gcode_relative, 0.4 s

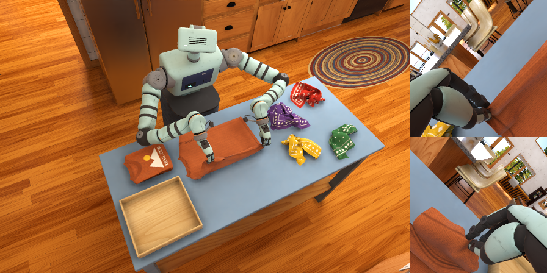R 595 -153 964, 21 0 -98, 98 -3 21, 0, tips 14 40 101, 23 46 105, 3 45 103. L 601 170 898, 20 -1 -98, -98 3 -20, 0, tips 12 -33 104, 18 -42 105, 2 -40 104. Base. Camera 1153 -480 2098, -50 27 -82, 44 90 3

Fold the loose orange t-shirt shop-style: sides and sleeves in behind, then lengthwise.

T1 G91 G1 X-26.8 Y0.6 Z-6.3 A-0.1 B-4.0 C0.0 S0.0
T2 G91 G1 X-8.9 Y0.5 Z-1.7 A-0.2 B-4.2 C0.0 S0.0
